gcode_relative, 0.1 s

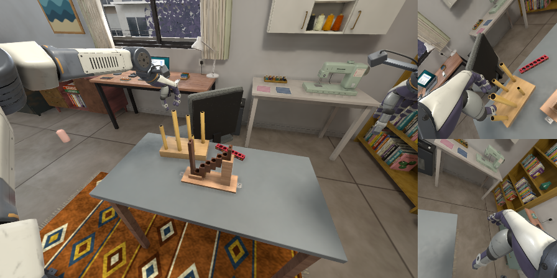R 625 -369 1120, 0 0 -100, 87 -50 0, 96, tips 15 -12 123, 21 106 124, 4 106 125, -13 107 122, -28 104 102. L 694 326 1063, -1 0 -100, -95 30 1, 39, tips 15 -20 124, 24 -74 125, 7 -74 125, -10 -40 67, -21 -39 60. Base. Camera 134 20 1358, 77 19 -62, 24 -97 0

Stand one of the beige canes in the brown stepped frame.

T2 G91 G1 X2.1 Y-0.6 Z-1.4 A0.0 B0.0 C0.0 S39.2
